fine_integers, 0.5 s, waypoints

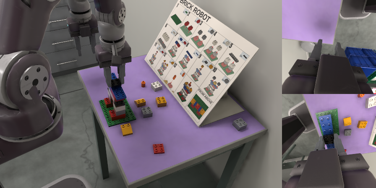R 338 -40 135, 0 0 -100, 97 -22 0, 31. L 339 168 134, 0 0 -100, -97 22 0, 41. Base. Camera 40 -610 649, 43 61 -67, 83 -56 2
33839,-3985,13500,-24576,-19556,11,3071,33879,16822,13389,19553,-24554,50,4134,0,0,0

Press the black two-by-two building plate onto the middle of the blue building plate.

33909,-3804,13128,-24591,-19543,-29,0,33886,16833,13385,19557,-24557,34,4134,-3,3,2
